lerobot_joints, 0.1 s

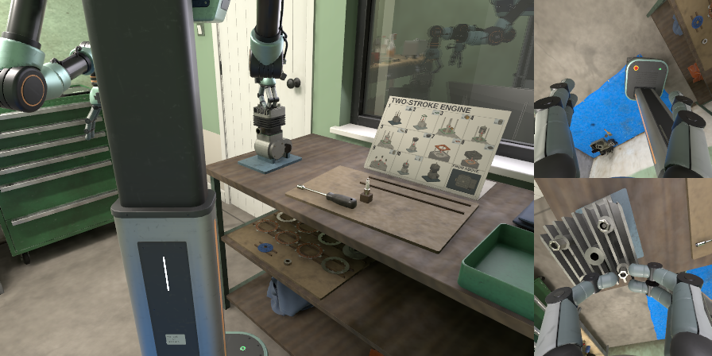R joints 29 -4 73 -4 -100 153, 594 -217 237, 0 0 -100, -88 -47 0, 13, tips 0 -16 130, 12 15 131, -12 14 130. L joints -30 12 134 11 -103 99, 277 254 239, 0 0 -100, 0 -100 0, 126, tips 0 75 145, 12 -74 147, -12 -74 147. Torso joints 943. Base. Camera -784 -250 540, 92 3 -40, 2 -100 -2
{"right_j1.pos": 29.0, "right_j2.pos": -3.8, "right_j3.pos": 72.5, "right_j4.pos": -3.9, "right_j5.pos": -100.2, "right_j6.pos": 152.9, "right_grip.pos": 10, "right_thumb_x.pos": 0.0, "right_thumb_y.pos": -15.9, "right_thumb_z.pos": 130.0, "right_index_x.pos": 11.5, "right_index_y.pos": 14.6, "right_index_z.pos": 130.6, "right_middle_x.pos": -11.5, "right_middle_y.pos": 13.8, "right_middle_z.pos": 130.4, "left_j1.pos": -29.7, "left_j2.pos": 12.3, "left_j3.pos": 134.4, "left_j4.pos": 11.4, "left_j5.pos": -102.7, "left_j6.pos": 98.8, "left_grip.pos": 100, "left_thumb_x.pos": 0.0, "left_thumb_y.pos": 75.1, "left_thumb_z.pos": 145.5, "left_index_x.pos": 11.5, "left_index_y.pos": -74.1, "left_index_z.pos": 146.5, "left_middle_x.pos": -11.5, "left_middle_y.pos": -74.1, "left_middle_z.pos": 146.5, "t1.pos": 942.5, "forward.pos": 0.0, "left.pos": 0.0, "turn_left.pos": 0.0}

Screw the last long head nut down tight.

{"right_j1.pos": 28.4, "right_j2.pos": -3.7, "right_j3.pos": 73.6, "right_j4.pos": -3.9, "right_j5.pos": -100.5, "right_j6.pos": 123.4, "right_grip.pos": 11, "right_thumb_x.pos": 0.0, "right_thumb_y.pos": -15.8, "right_thumb_z.pos": 130.0, "right_index_x.pos": 11.5, "right_index_y.pos": 14.3, "right_index_z.pos": 130.5, "right_middle_x.pos": -11.5, "right_middle_y.pos": 13.8, "right_middle_z.pos": 130.0, "left_j1.pos": -29.7, "left_j2.pos": 12.3, "left_j3.pos": 134.5, "left_j4.pos": 11.5, "left_j5.pos": -102.7, "left_j6.pos": 98.8, "left_grip.pos": 100, "left_thumb_x.pos": 0.0, "left_thumb_y.pos": 75.1, "left_thumb_z.pos": 145.5, "left_index_x.pos": 11.5, "left_index_y.pos": -74.1, "left_index_z.pos": 146.5, "left_middle_x.pos": -11.5, "left_middle_y.pos": -74.1, "left_middle_z.pos": 146.5, "t1.pos": 942.5, "forward.pos": 0.0, "left.pos": 0.0, "turn_left.pos": 0.0}
